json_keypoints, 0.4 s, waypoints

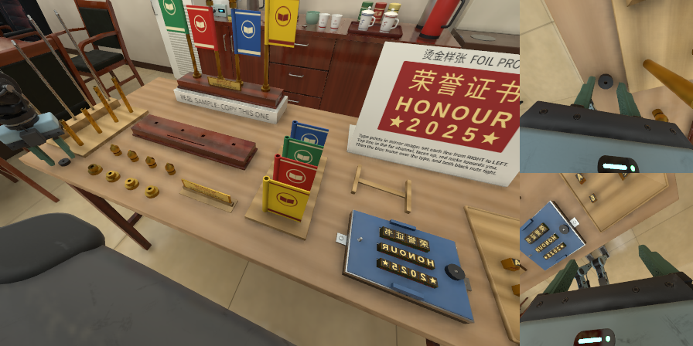R 367 -366 183, 1 0 -100, -32 -95 0, 110. L 371 740 25, 0 0 -100, 88 -48 0, 40. Base. Head 23 49. Camera 208 31 438, 61 26 -75, 39 -92 0
{"right": {"points": [366.2, -365.7, 302.5, 387.7, -304.5, 182.5, 346.6, -427.8, 182.6]}, "left": {"points": [371.2, 740.1, 144.9, 397.3, 725.4, 24.9, 344.7, 754.4, 24.9]}, "base": [0.0, 0.0, 0.000], "head": [0.398, 0.849]}

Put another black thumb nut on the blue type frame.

{"right": {"points": [366.2, -365.7, 302.4, 387.7, -304.4, 182.3, 346.6, -427.8, 182.4]}, "left": {"points": [370.5, 740.6, 130.9, 386.3, 731.8, 10.9, 354.7, 749.3, 10.9]}}
